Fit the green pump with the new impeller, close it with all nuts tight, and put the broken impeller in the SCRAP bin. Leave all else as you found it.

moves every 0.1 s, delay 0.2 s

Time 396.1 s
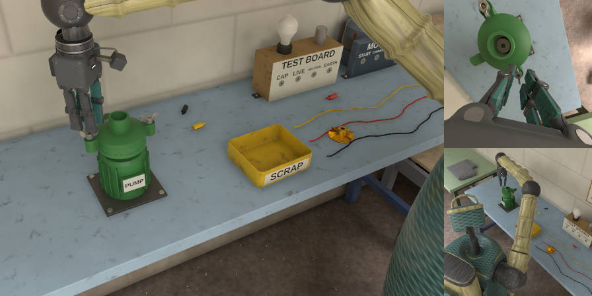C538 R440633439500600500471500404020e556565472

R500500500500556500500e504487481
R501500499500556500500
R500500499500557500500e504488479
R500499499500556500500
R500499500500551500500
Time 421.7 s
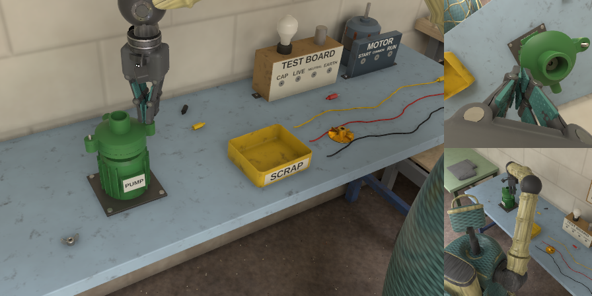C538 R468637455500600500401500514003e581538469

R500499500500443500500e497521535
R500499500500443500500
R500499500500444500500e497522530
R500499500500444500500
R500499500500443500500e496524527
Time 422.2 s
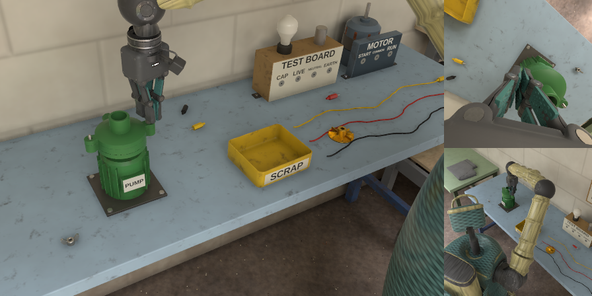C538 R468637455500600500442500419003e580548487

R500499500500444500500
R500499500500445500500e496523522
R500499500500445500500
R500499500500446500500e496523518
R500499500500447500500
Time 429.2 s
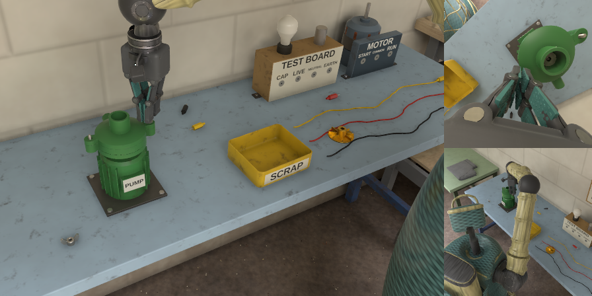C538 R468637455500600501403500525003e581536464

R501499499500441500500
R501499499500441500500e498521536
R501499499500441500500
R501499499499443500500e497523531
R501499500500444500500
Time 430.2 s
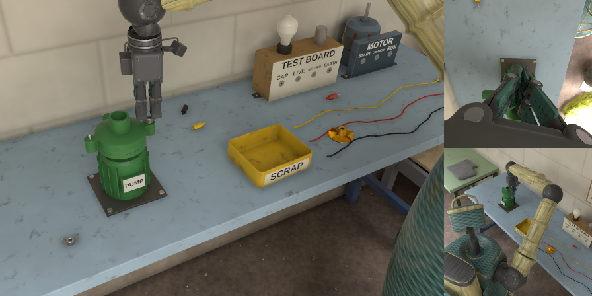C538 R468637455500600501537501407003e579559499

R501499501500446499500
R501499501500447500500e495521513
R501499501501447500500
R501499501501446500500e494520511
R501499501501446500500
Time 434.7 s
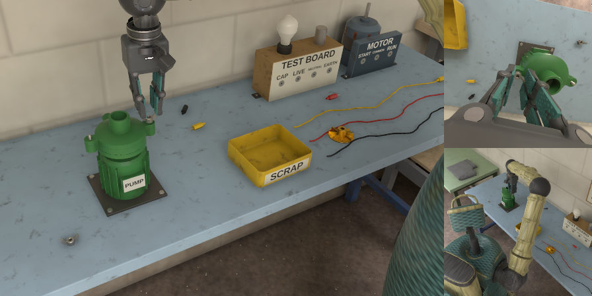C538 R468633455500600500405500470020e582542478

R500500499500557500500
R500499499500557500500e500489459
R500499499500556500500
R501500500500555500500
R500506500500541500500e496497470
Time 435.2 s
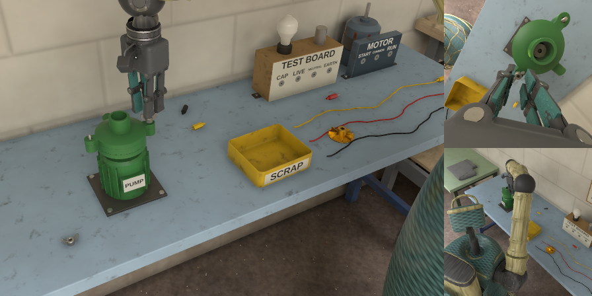C538 R468633455500600500429500570020e582534457

R500512499500521500500
R500511501500508500500
R500504500
hold
hold
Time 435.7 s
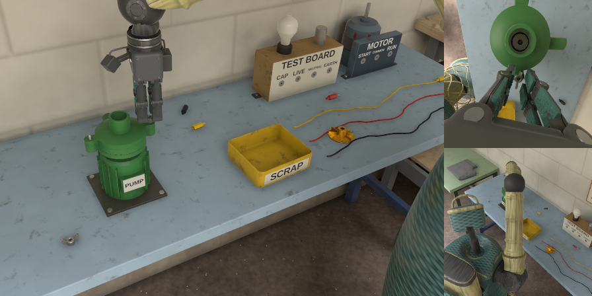C538 R468637455500600500473500596020e579533444

hold
hold
R500500500500500500480
R500500500
hold
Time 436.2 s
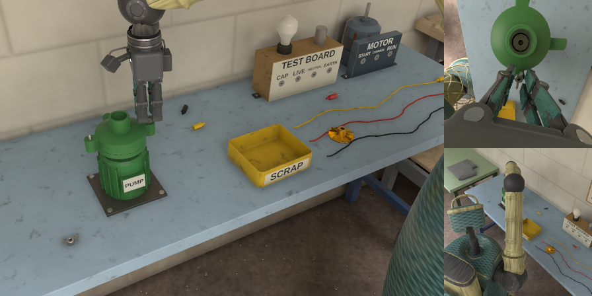C538 R468636455500600500472500596020e579533444

hold
hold
hold
R501499498500490500500
R501499498500467500500
R501499498500449500500e503506542
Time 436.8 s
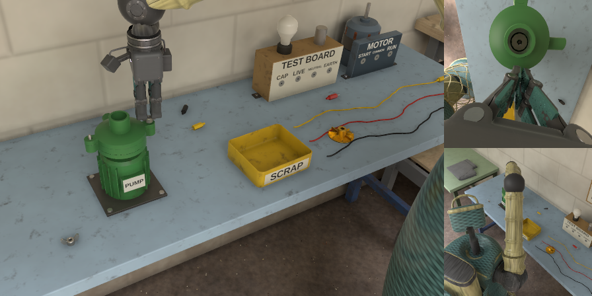C538 R468637455500600500472500596003e579533444

R501499499499442499500
R501499499499440499500
R501499499500440500500e501514546
R501499499500441500500
R500499499500440499500e498519541
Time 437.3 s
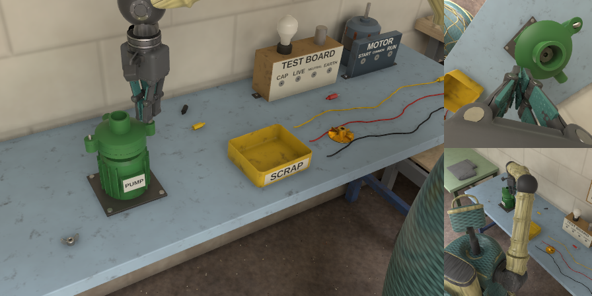C538 R468637455500600500408500540003e581536463

R500499499500440500500
R500499499500441500500e498521537
R500499500500441500500
R500499500500442500500e497523532
R500499500500444500500
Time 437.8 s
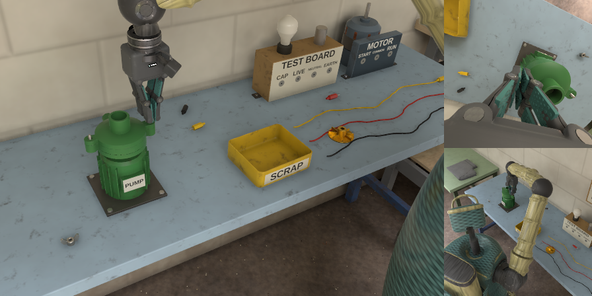C538 R468637455500600501425500434003e581546484

R500499500500444500500e496523526
R500499500500444500500
R500499500499444500500e496524522
R500499500500444500500e495525521
R500499500500445500500
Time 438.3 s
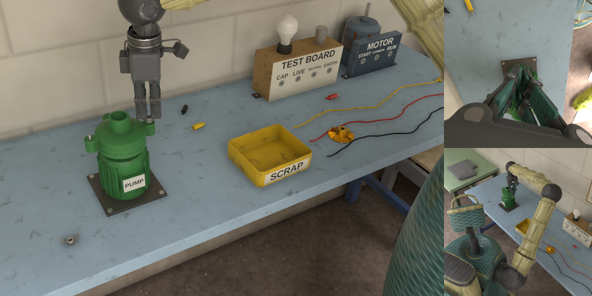C538 R468637455500600501522501403003e579558498

R500499500500446500500e495521516
R500499500500446500500
R501499501500446500500e495521513
R501499501501446500500
R501499501501447500500e494520510
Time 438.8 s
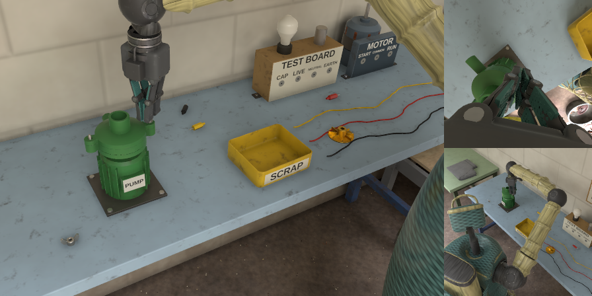C538 R468637455500600500596500470003e576570508

R501499501501447500500
R501499501501447500500e495518508
R501499501501446500500
R501499501501447500500e495516506
R501499501501449500500
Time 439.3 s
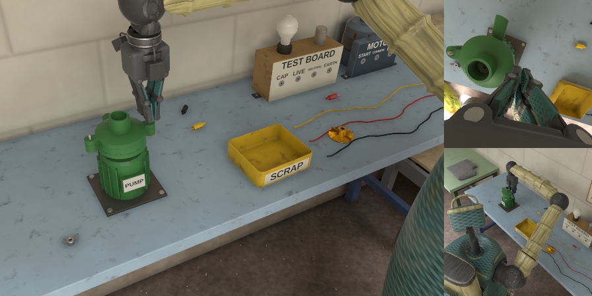C538 R468636455500600500575500566003e574581514

R501499501501449500500e496515505
R501499501500449500500
R501499501500462500500
R501499501500483500514e500505502
hold
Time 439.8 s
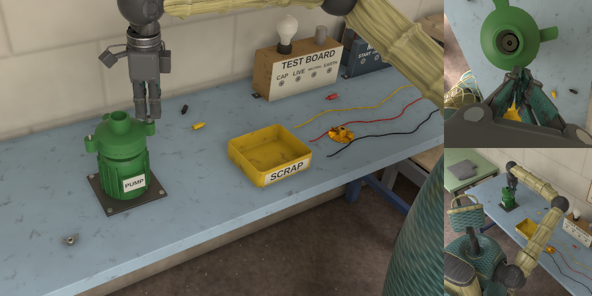C538 R468636455500600500487500599003e571590516

R501499501
hold
hold
R500496500500506500500
R500489500500514500500
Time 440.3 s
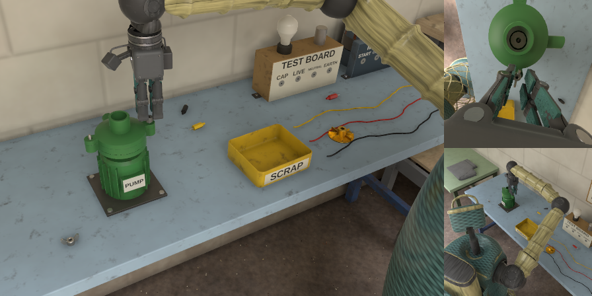C538 R468636455500600500472500596020e571591517

R500488499500527500500e503487496
R500494499500541500500e503487496
R500499500500549500500e504486495
R500500499500551500500
R501499499500552500500e505483494
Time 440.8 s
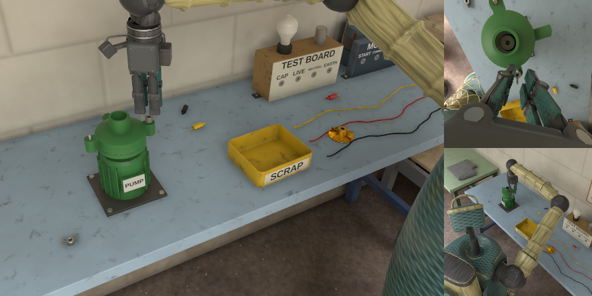C538 R468632455500600500512500599020e572586515

R500499499500552500500
R500500500500552500500e505484493
R500499499500552501500
R500499499500553500500e506482491
R500499500500554500500
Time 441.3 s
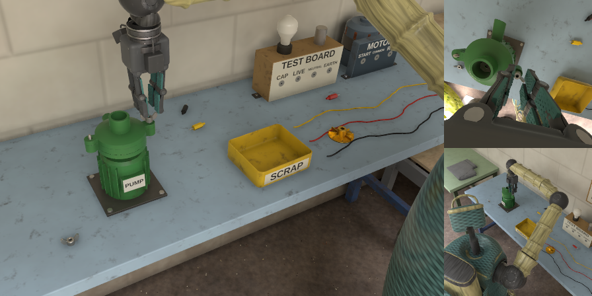C538 R468633455500600500589500545020e575577511

R500500500500554500500e505481489
R501499499500554500500
R500499499500554500500e506480486
R500499499500554500500
R500500500500554500500e506480484
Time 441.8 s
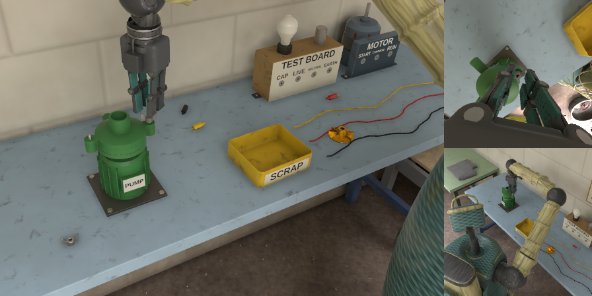C538 R468632455500600500585500447020e578566505

R500499500500555501500
R500500500500556500500e505479480
R500499499499556500500
R500500499499556500500e505478475
R500499499500557500500e504479472
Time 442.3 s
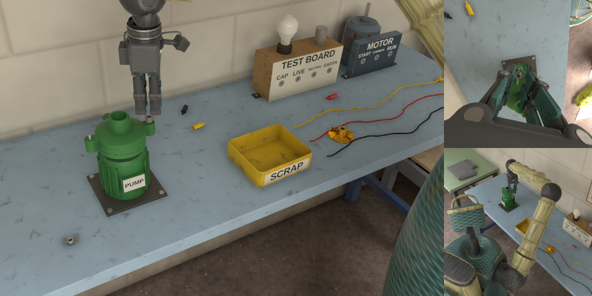C538 R468632455500600500497500400020e580554495

R500499499500557500500
R500500499500556500500e503480468
R500499500500557500500
R500500500500557500500e502482465
R500500499500556500500
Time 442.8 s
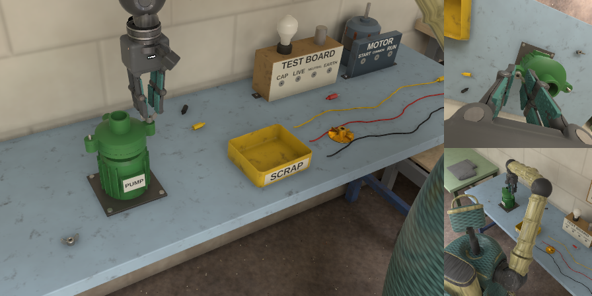C538 R468633455500600500410500456020e582543479

R500500499500556500500e500486462
R500499499500557500500
R500499500500557500500e499490458
R500500500500556500500
R500505499500544500500
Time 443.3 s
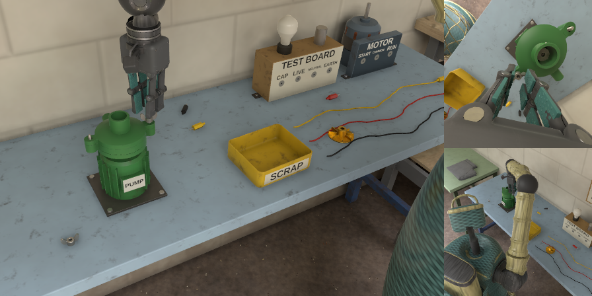C538 R468632455500600500419500559020e582534458

R500511499500525500500e496501483
R500511501500510500500
R501506501
hold
R500499499
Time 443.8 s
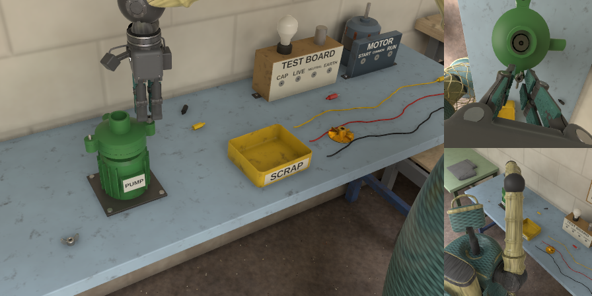C538 R468636455500600500472500596020e580533444

hold
hold
R500499500500500500480
hold
R500500500
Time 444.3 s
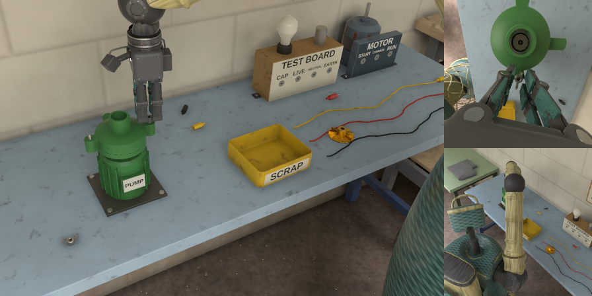C538 R468636455500600500472500596020e580533444

hold
R501500498500494500500
R501500498500472500500
R501500498500451500500e503505538
R501500499500443500500
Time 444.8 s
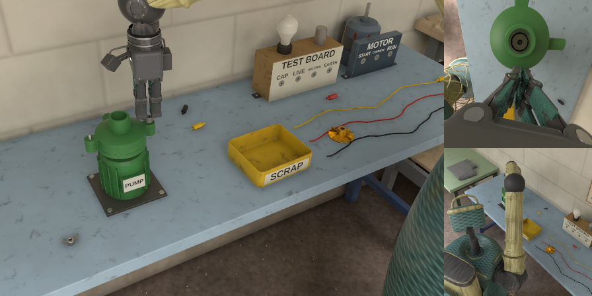C538 R468636455500600500469500595003e580533445

R501500499500441499500e501511547
R501500499500440499500
R501499499500440499500e499517544
R500499499500440499500
R500499499500441500500e498520539
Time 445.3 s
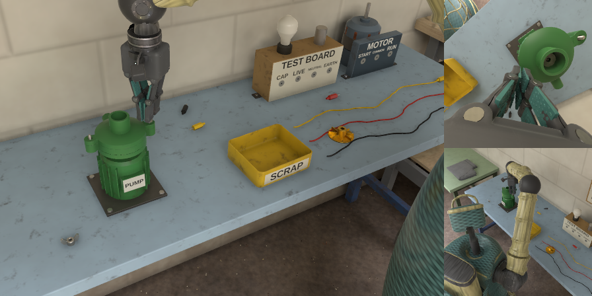C538 R468636455499600500403499523003e581537467

R500499499500441500500
R500499500500441500500e497522534
R500499500500442500500
R500499500500444500500e497523530
R500499500500444500500
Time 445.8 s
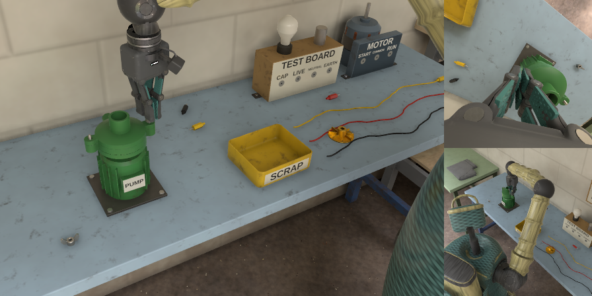C538 R468636455500600501438501422003e580548487

R500499500499444500500e496524525
R500499500499444500500
R500499500500444500500e496523521
R500499500500445500500
R500499500500446500500e495522516
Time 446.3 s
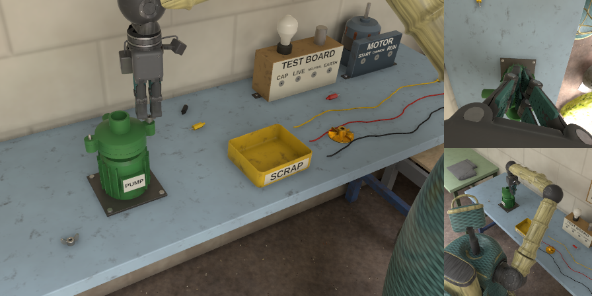C538 R468636455500600500539500408003e578560500

R500499500500446500500
R501499500500446500500e495521513
R501499500501447500500
R501499501500447500500e495520511
R501499501500447500500
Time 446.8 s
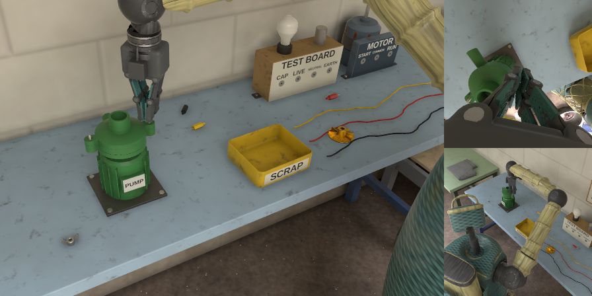C538 R468636455500600500599500486003e576572509

R501499501501446500500e494519508
R501499501501446500500
R501499501501447500500e494517506
R501499501501448500500
R501499501501449500500e496515505
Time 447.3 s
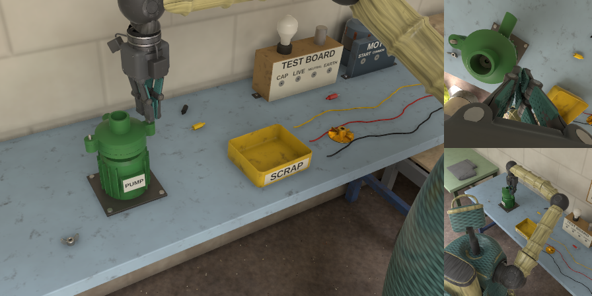C538 R468636455500600500564500577003e573582514

R501499501500449500500
R501499501500459500500e498511504
R501499501500479500500
R501500501501494500514
hold
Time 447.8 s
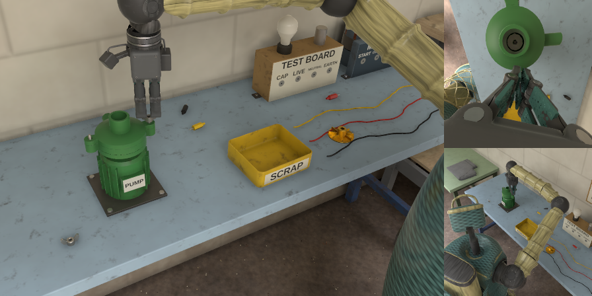C538 R468636454500600500477500597003e571590517

hold
R500500499
R500497499500504500500
R500490500500512500500
R500487500500525500500e503489497
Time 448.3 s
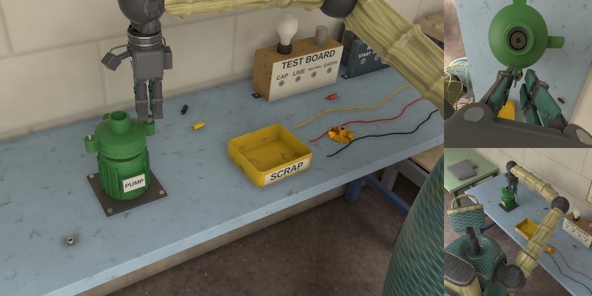C538 R468636455500600500472500596020e571591517

R501492499500539500500e504488497
R500498499500548500500e505485495
R500500499500551500500
R500499499500552501500e506484495
R500499499500552501500
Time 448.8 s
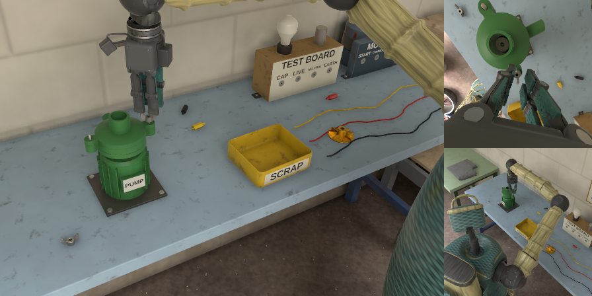C538 R468632455500600500528500596020e572584515

R500500500499552500500e505484493
R500500499499552500500
R500500500500552500500e505482491
R500499500500553500500
R500500500500554500500e505481489
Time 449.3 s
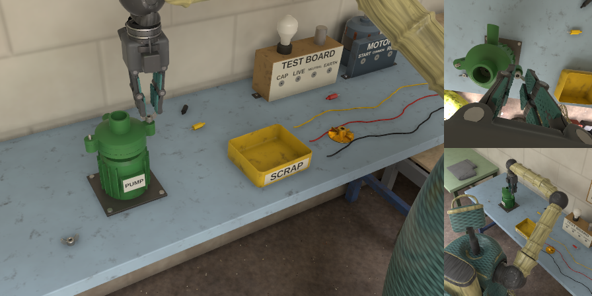C538 R468632455500600500596500530020e575575510

R500499499500555500500
R500499499500555500500e506480487
R500499499500555500500
R500501500500551500500e506481485
R500506500500535501500
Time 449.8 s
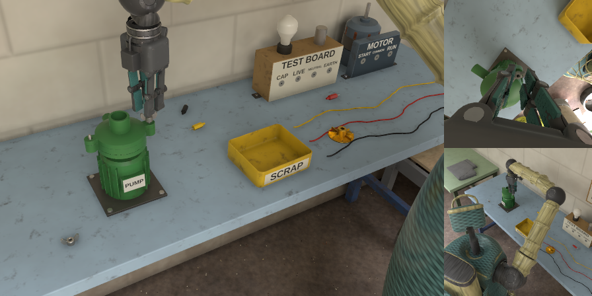C538 R468632455500600500574500433020e578564504

R500512500500518500500
R500509500
R500504500500501500500
hold
hold
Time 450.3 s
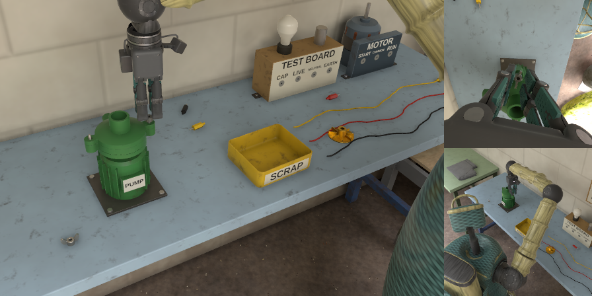C538 R468636455500600500528500404020e579559499

R500499500500500500480
hold
R500500499
hold
R500500500500497500500
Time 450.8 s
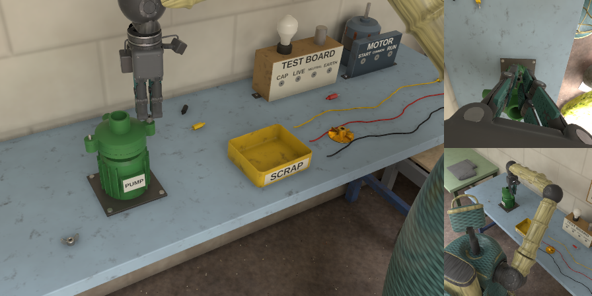C538 R468636455500600500528500404003e579558499

R500500500500486500500e499508507
R500500500500474500500
R500500500500468500500
R500500500500469500500e497513511
R500497500500481500500
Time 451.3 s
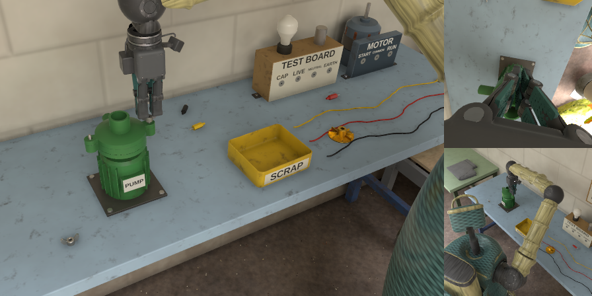C538 R468636455500600500547500412003e578561501

R500495500500493500500
hold
hold
R500500500
hold
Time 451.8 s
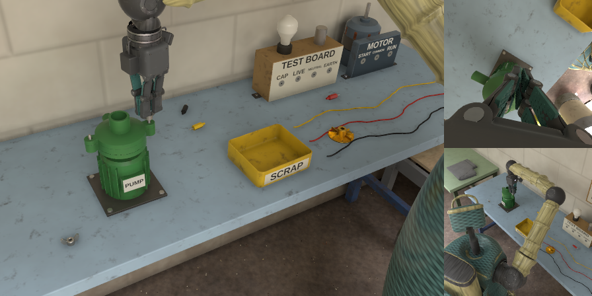C538 R468634455500600500571500430003e578564504

R500498499
R501491499500501500500
R503484499
R508484497500501500500
R513489494500502500500e510493503
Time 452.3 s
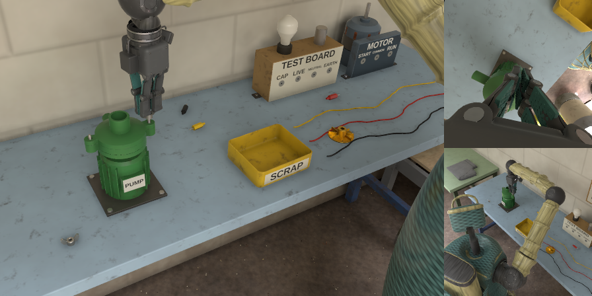C538 R468633455500600500571500429003e578563503

R518496492500502500500e512494505
R522503491500503500500e513493506
R527509489500504500500e515492507
R529512488500504500500e515493507
R528515488500504499500
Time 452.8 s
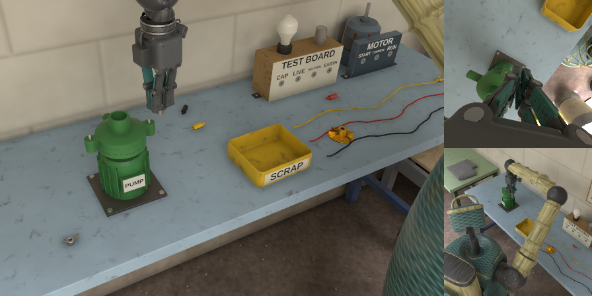C538 R476629451500600500568500427003e584559505

R524517489499504499500
R521518490499504500500
R519520492500504500500e506499505
R517523493500504500500e503502504
R515527494500505499500e500503503
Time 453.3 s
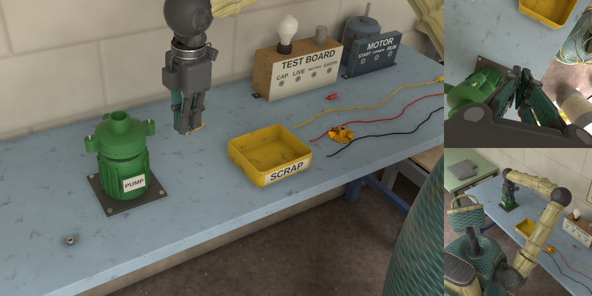C538 R490638445500600500562500422003e591556507

R513529494500505499500e498504502
R510531495500504500500
R508532496500504500500
R507532497500504500500
R505533498500504500500e491509502
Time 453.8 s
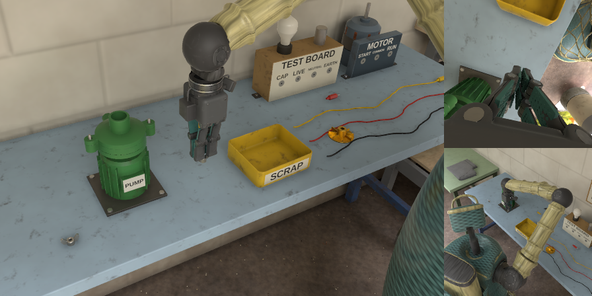C538 R498653442500600500555500417003e591557509

R503534499500504500500e489512503
R501532499
R501527499500501500500
R501519499500501501500
R500512501
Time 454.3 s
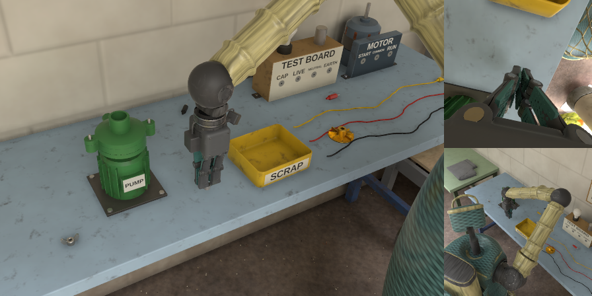C538 R500671441501600500549500413003e586562509

R500506500
hold
hold
R500500500
hold
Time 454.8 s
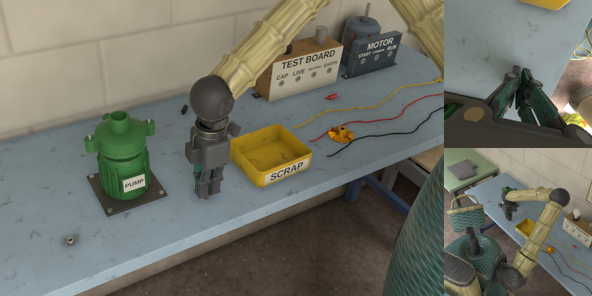C538 R501677441500600501548501412003e584563508

hold
hold
R500500500500500500514
hold
hold
hold
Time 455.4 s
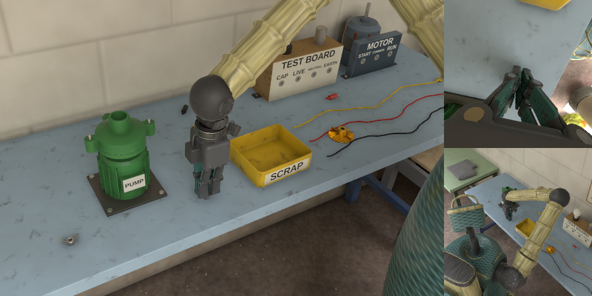C538 R500677441500600500548501413009e584563508

R500495499500502500538
R500482499500507500500
R499469499500516500500e512482493
R498461499500527500500e515476488
R496459500499536500500e516470481
